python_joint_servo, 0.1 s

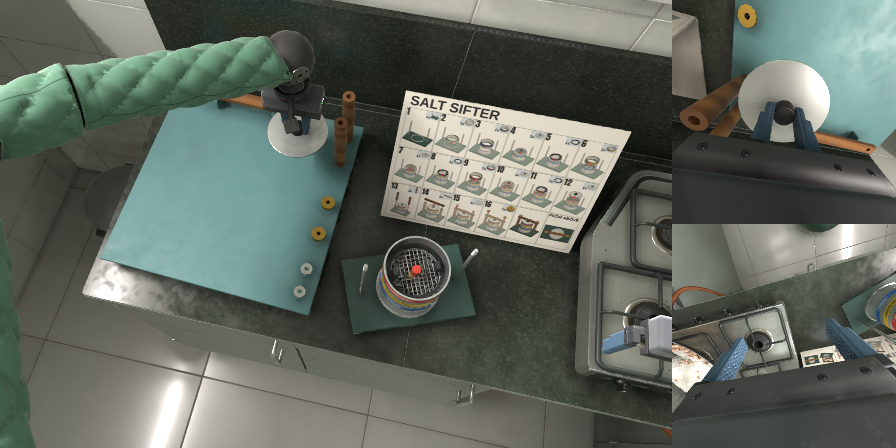R joints 102 82 -102 131 -89 89 -131, 548 -424 304, 0 0 -100, 0 100 0, 110. L joints 96 37 -111 86 95 -72 48, 884 217 176, 0 0 -100, -2 100 0, 27. Torso joints 800. Camera 333 3 1088, 37 9 -93, 24 -97 0
right.servo_j([1.781, 1.432, -1.775, 2.288, -1.553, 1.551, -2.288])
right.gripper.move(0.110)
left.servo_j([1.667, 0.652, -1.945, 1.502, 1.665, -1.251, 0.844])
left.gripper.move(0.027)
torso.move(0.800)

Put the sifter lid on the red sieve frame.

right.servo_j([1.780, 1.431, -1.776, 2.287, -1.554, 1.551, -2.287])
left.servo_j([1.718, 0.664, -1.922, 1.519, 1.696, -1.309, 0.886])
left.gripper.move(0.000)
